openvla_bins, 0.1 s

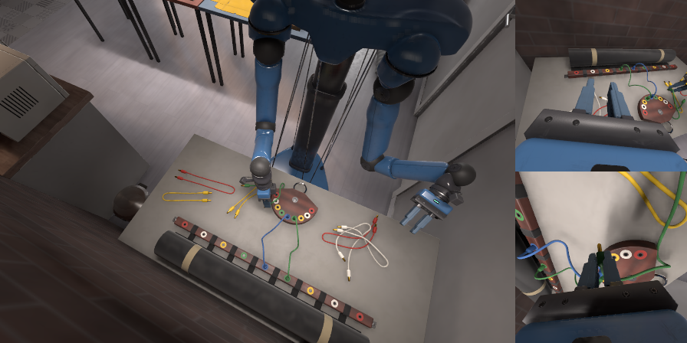R 44 137 1021, 15 69 71, 11 -72 68, 14. L 495 178 766, -64 76 12, -70 -64 31, 27. Base. Camera 1080, -1 -43 -90

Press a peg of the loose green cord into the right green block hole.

136 133 125 133 145 115 1 128 128 128 128 128 128 72 128 128 128
